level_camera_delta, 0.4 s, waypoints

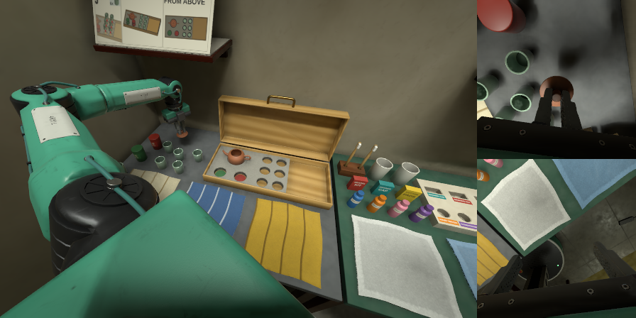R 534 323 52, 0 100 0, 73 0 -68, 110. L -270 527 696, -1 100 -1, 72 1 69, 13. Base. Head 43 46. Camera 629, 0 72 70, 100 0 0

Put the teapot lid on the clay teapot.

R500500500 L632490412500500500497 B500500500
